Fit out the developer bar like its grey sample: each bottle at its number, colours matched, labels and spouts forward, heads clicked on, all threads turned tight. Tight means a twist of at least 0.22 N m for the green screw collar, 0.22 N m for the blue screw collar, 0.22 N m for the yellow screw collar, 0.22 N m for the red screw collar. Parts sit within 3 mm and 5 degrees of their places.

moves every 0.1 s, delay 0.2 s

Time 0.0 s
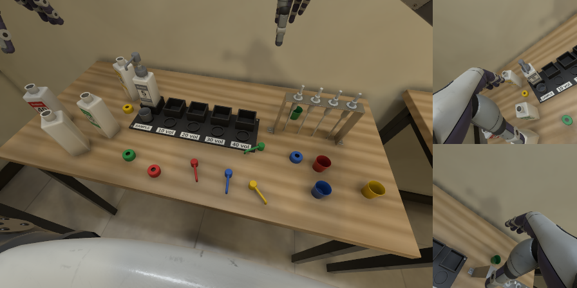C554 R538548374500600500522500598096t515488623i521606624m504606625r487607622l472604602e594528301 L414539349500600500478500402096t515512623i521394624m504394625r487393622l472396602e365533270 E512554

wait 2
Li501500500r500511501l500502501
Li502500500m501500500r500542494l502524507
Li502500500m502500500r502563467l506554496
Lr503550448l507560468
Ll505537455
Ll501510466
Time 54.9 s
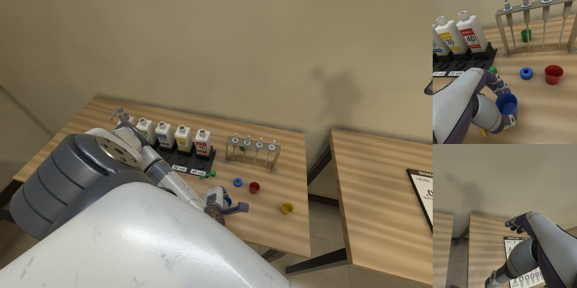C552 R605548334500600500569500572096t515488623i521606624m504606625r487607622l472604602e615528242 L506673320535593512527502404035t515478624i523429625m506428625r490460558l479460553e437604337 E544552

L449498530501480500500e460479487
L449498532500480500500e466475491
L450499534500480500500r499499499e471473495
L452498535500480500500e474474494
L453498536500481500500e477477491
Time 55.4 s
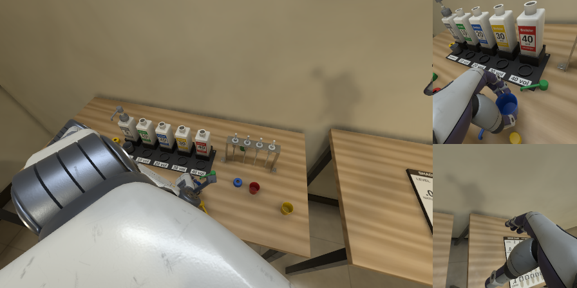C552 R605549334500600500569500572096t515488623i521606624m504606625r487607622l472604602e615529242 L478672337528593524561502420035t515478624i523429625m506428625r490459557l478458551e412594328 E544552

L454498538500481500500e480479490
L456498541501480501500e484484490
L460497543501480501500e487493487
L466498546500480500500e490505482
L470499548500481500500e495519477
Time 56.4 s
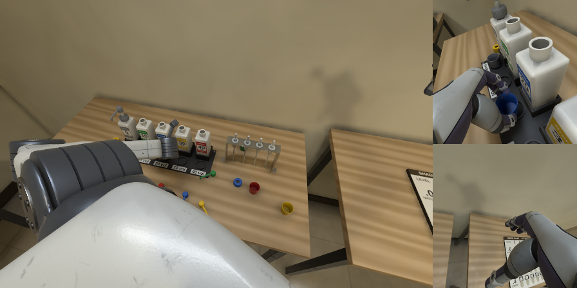C552 R605548334500600500569500572096t515488623i521606624m504606625r487607622l472604602e615528242 L438672379508593536597502474035t515478624i523429625m506428625r490458556l478458551e398590314 E544552

hold
hold
hold
L501505501500500501500
L501509501500500502500
L501512501
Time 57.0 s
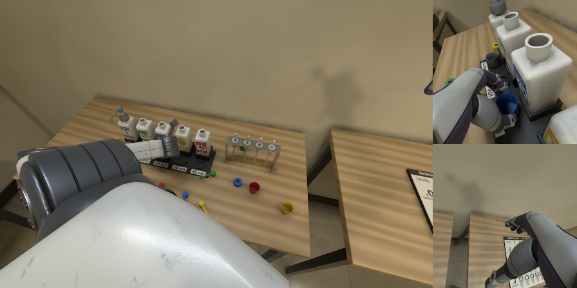C552 R605548334500600500569500572096t515488623i521606624m504606625r487607622l472604602e615528242 L437675381507593536597502476035t515478624i523429625m506428625r490458556l478458551e401595311 E544552

L500512501
L500508500
hold
hold
Lt499488498m501505499r500499499
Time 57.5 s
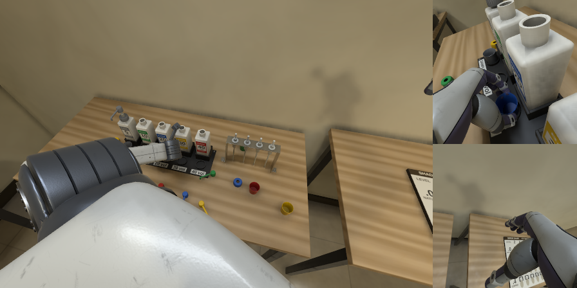C552 R605548334500600500569500572096t515488623i521606624m504606625r487607622l472604602e615528242 L437680381505593536597504476035t515478624i524429625m506428625r490458556l478458551e403599311 E544552

L500501500t499491498i499505499m501504499
Lt500497500i500502500m500501500r500499500
Lt500501500i500499500m499499500r500501500
Lt500503500i500497500m499497500
Lt500505500i500495500m500495500
Lt500507500i500493500m500493500r500500503l501502502
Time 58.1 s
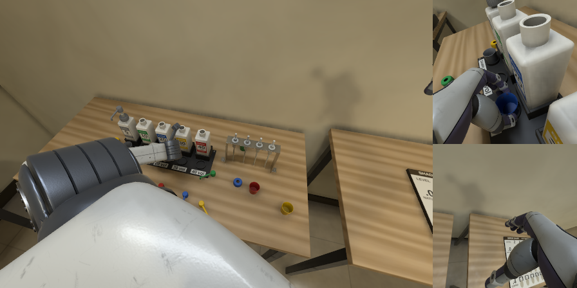C552 R605548334500600500569500572096t515488623i521606624m504606625r487607622l472604602e615528242 L438680381505593536597504476037t516479625i524428626m506427625r490457556l478458551e403599311 E544552

Lt500505500i500495500m500495500r500501504l501502505
Lm500498500r500501507l500501504
L500498500l500501503
L501489500r500501504l500500503
L503480499500501500500r500500502l500500503
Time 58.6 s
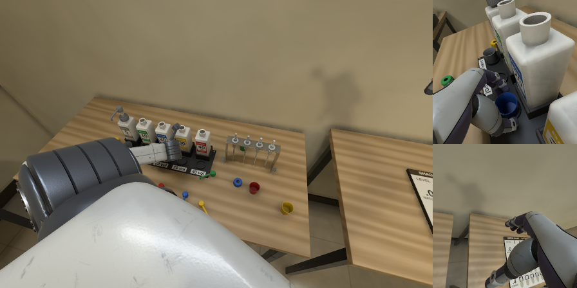C552 R605548334500600500569500572096t515488623i521606624m504606625r487607622l472604602e615528242 L438681381505593536597504476051t515486624i524421625m506420625r490459561l479460555e403600311 E544552

L513479494499503500500r500500502l500500503e495489506
L526482490497506501500r500500502
L540488484496510501500l501500501
L551494480495512502500i500499500m500499500l501500501
L557498478494513502500e523521507
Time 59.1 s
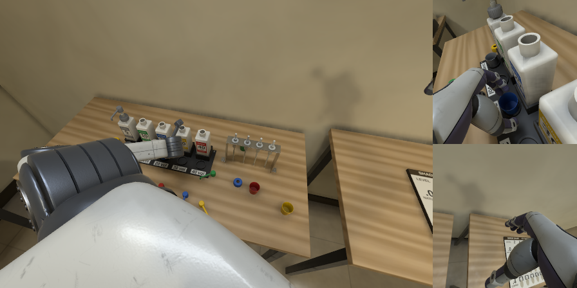C552 R605548334500600500569500572096t515488623i521606624m504606625r487607622l472604602e615528242 L444672379507594534596504471051t515486624i524420625m506420625r490460566l478461559e402596313 E544552

L559499478494514502500t500501500e528523508
L559499477495514503500e531525506
L559499476495514503500e535526505
L559499477495514503500e538524504
L559499477495514503500i500499500e542523504
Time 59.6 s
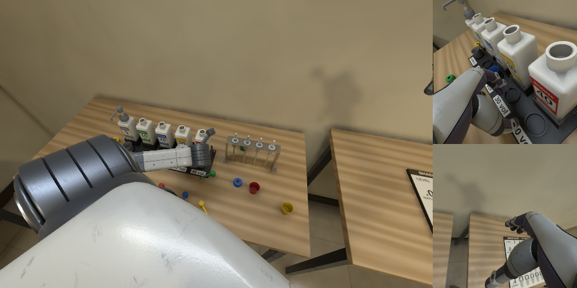C552 R605548334500600500569500572096t515488623i521606624m504606625r487607622l472604602e615528242 L473670366509597523586504449052t515487624i524420625m506419625r490460566l479461560e415607316 E544552

L559499477495514504500e545521504
L559500477495514504500e548519503
L559500477495513504500e549516502
L559499476496513504500t500501500m500499500e551513501
L558499477496513504500e551509500
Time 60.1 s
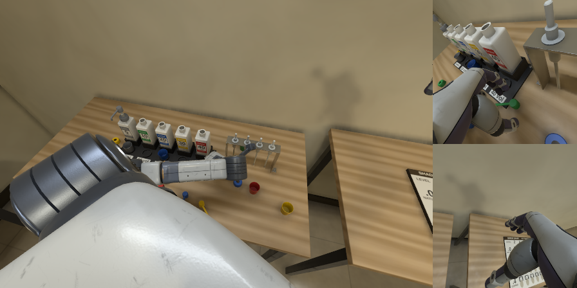C552 R605548334500600500569500572096t515488623i521606624m504606625r487607622l472604602e615528242 L506670353507599512569504428053t515487624i524419625m506419625r490460566l479461560e438619318 E544552

L556500478496513505500
L546503482497511504500
L536507485498509503500
L520512492499505501500
L508515497
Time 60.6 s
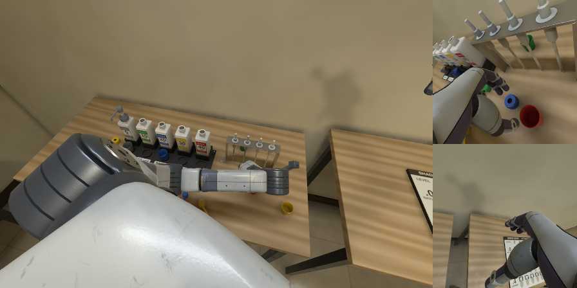C552 R605548334500600500569500572096t515488623i521606624m504606625r487607622l472604602e615528242 L535670341499600504550504413054t515488624i524419625m506419625r490460566l479461560e465624317 E544552

L501510499
L499503500500501500500
L500500500
L500500500500500500500
L500501500t500499500
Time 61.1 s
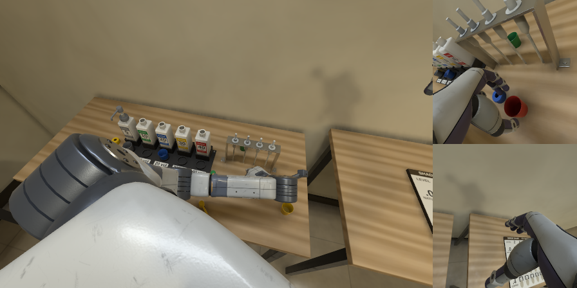C552 R605548334500600500569500572096t515488623i521606624m504606625r487607622l472604602e615528242 L541675339498600503545503411054t515488624i524419625m506418625r490460566l479461560e470625315 E544552

L500508500
L500515500499499499500
L500517500t500495500i500503500m500503500r500500499l500500499e500501499
L500514500t500499500i500501500m501500500r500500499l500501500
L500508501t500495500i500503500m500502500l500500499
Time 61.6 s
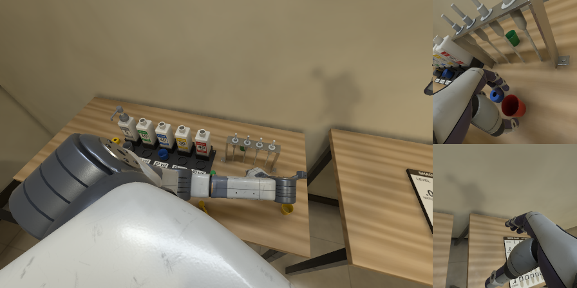C552 R605548334500600500569500572096t515488623i521606624m504606625r487607622l472604602e615528242 L541678339499600503546503411054t515487624i524419625m506418625r490460566l479461560e470626314 E544552

L500503500t500501500i500501500r500500501l500500501
Lm500501500
Li500499500
Lt500495500i500505500m500505500
Lt500495500
Lt500495500i500505500m500505500r500500499
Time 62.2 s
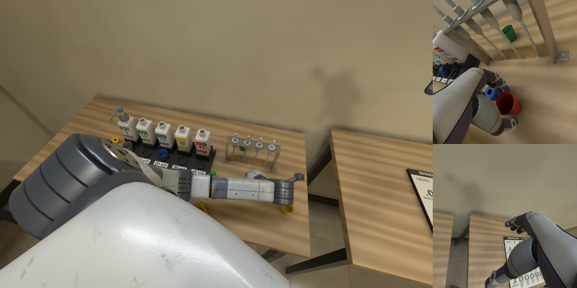C552 R605548334500600500569500572096t515488623i521606624m504606625r487607622l472604602e615528242 L541682339499600502546502411049t515485624i524421625m506421625r490460567l478461560e470626314 E544552

Lt500496500i500505500m500505500
Lt500496500i500505500m500505500
Lt500501500i500506500m500501500
Lt500496499i500501499m500501499l500500499
Lt500491498i499502499m500503499r500500498l500500498
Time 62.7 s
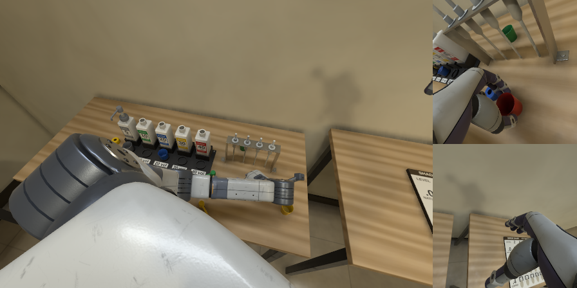C552 R605548334500600500569500572096t515488623i521606624m504606625r487607622l472604602e615528242 L541682339499600502546502411037t515480625i524429626m506428626r490460566l478461560e470626314 E544552

Lt501487498i499502499m500504499r500500497l501500497
Lt501490498i499504499r500500497
L500498500t501490498i500505499m500506498r500500497l501499497
L499489501i500506499r500500497
L496479502500499500500r500500497l501499498
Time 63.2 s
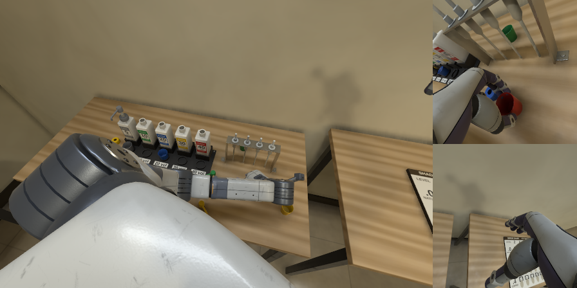C552 R605548334500600500569500572096t515488623i521606624m504606625r487607622l472604602e615528242 L541682339499600502546502411036t515479624i523428625m506428625r490460563l479461557e470626314 E544552

L487474507500495500500r500500497l500500498
L478475512500491500500t501489498l500500498
L473482515500489500500r500499497l500500498
L471489516500488500500l500499498e485509480
L469493517500487500500e489517460
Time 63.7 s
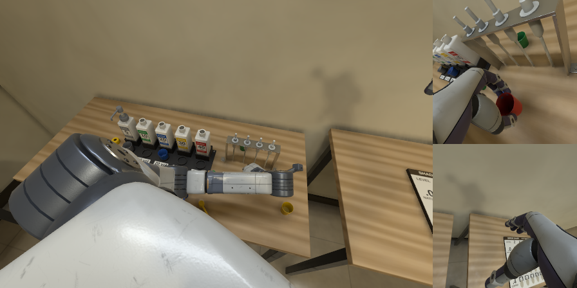C552 R605548334500600500569500572096t515488623i521606624m504606625r487607622l472604602e615528242 L536672342499600502552502415035t515479624i524429625m506428625r490460559l479460554e466625317 E544552

L460496519500484501500e490516461
L452498525500481501500r499499499l500499499e489510471
L448502528500479500500e489506479
L447504529501479500500e488502490
L448504528501479501500r500498500e489500498
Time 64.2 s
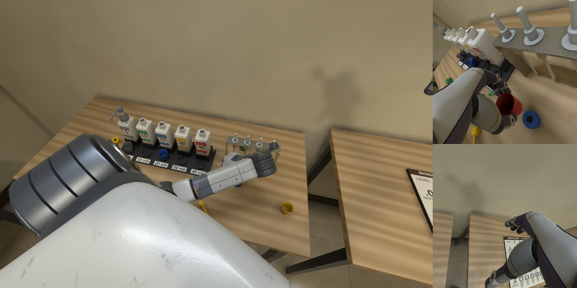C552 R605548334500600500569500572096t515488623i521606624m504606625r487607622l472604602e615528242 L516668353499600501574502433035t515479624i524429625m506428625r490459557l478459551e459631303 E544552

L450503528500479501500
L456505523500482501500
L464508519501486501500t501493499i499503500m500504499
L478512512501491500500
L489514506500495500500
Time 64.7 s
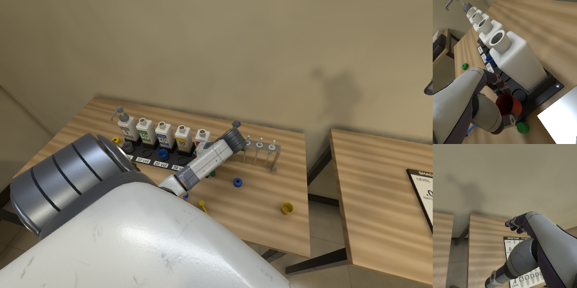C552 R605548334500600500569500572096t515488623i521606624m504606625r487607622l472604602e615528242 L489670367498600501594502465034t515479624i524430625m506428625r490457556l478458551e453630301 E544552

L497510502
hold
hold
hold
L500504500502500501500
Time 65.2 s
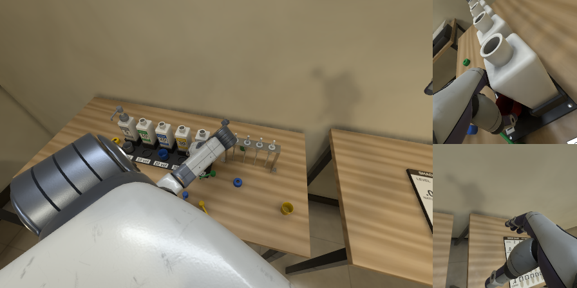C552 R605548334500600500569500572096t515488623i521606624m504606625r487607622l472604602e615528242 L482675370498600501596502473035t516479624i524430626m506428625r490457556l478458551e453630301 E544552

L500509501503500502500
L500513501
L500514500501500501500
L500509500
hold
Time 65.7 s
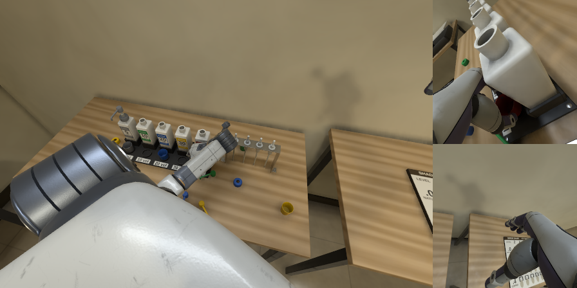C552 R605548334500600500569500572096t515488623i521606624m504606625r487607622l472604602e615528242 L482678371496600503596505474035t516479624i524430626m506428625r490457556l478458551e453631300 E544552

hold
L500501500t500494499i500502499m500503499
Lt500498500i500501500m500501500
Lt500501500i500499500m500499500
Lt500503500i500497500m500497500
Lt500505500i500495500m500495500
Lt500507500i500491500m500493500r500502503l500502504
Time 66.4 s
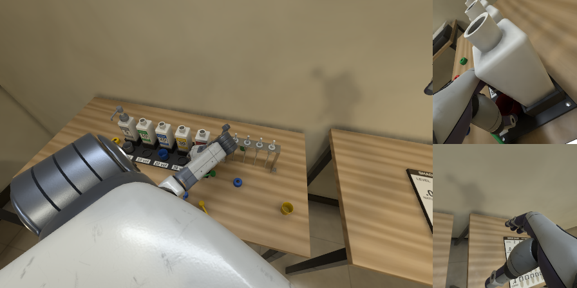C552 R605548334500600500569500572096t515488623i521606624m504606625r487607622l472604602e615528242 L482681371496600504596505474037t516480624i524429626m506427625r490457556l478458551e454631300 E544552

Lt500504500i500493500m500495500r500501503l500501503
Li500496500m500498500r500502506l501502505
L500498500r500501504l500500503
L501490500l500500503
L502481499500501500500r500500502l500500502
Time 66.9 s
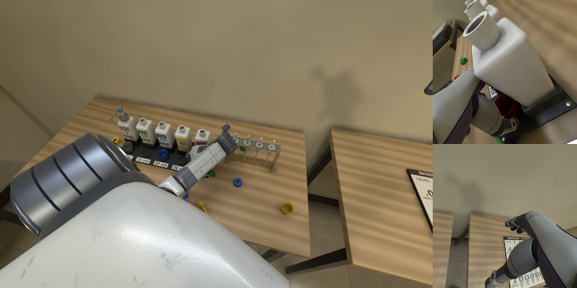C552 R605548334500600500569500572096t515488623i521606624m504606625r487607622l472604602e615528242 L482681371496600504596505474051t516486624i524420626m506420625r490459561l478460555e454631300 E544552

L510479494500504500500t499500500r500500502
L520482487500507500500t499501500r500500502l501500501e500500499
L533487479500512500500r500500502l501500501e504501496
L543492474499516500500t500501500m500499500e512504489
L549497471499518500500r500501501l500501501
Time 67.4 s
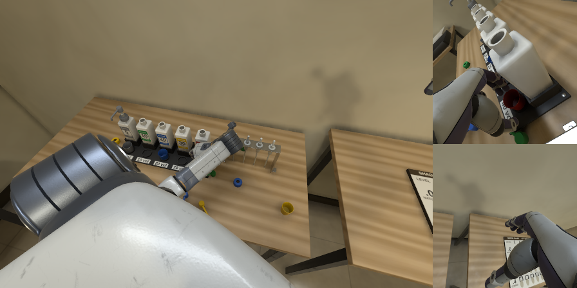C552 R605548334500600500569500572096t515488623i521606624m504606625r487607622l472604602e615528242 L489672367496600504594505466051t515486624i524420626m506420625r490459565l478460558e454631300 E544552

L552498470500519499500
L552499469499519499500
L551499468499519500500i500499500
L551499468499519500500e519500496
L551499469499519500500t500501500
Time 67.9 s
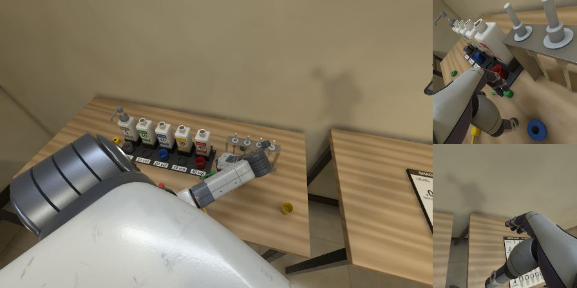C552 R605548334500600500569500572096t515488623i521606624m504606625r487607622l472604602e615528242 L515670351498600504577504436052t515487624i524420626m506419625r490460566l478461559e462633294 E544552

L551499469499520500500
L551499469500520499500m500499500
L551499469499519499500e526498496
L551498470499519500500e528496498
L550498470499518500500e527494504
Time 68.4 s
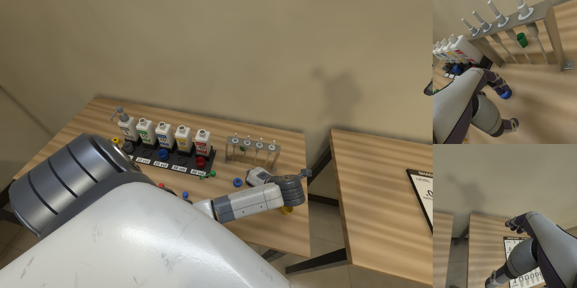C552 R605549334500600500569500572096t515488623i521606624m504606625r487607622l472604602e615528242 L543670333499600504548504413053t515488624i524419626m506419625r490460566l478461559e474633291 E544552

L546500472499517500500i500499500e526491513
L538504477499514500500e521491514
L528508483499511499500e517491513
L516512490499506499500e509493513
L506513497500503500500e504496512
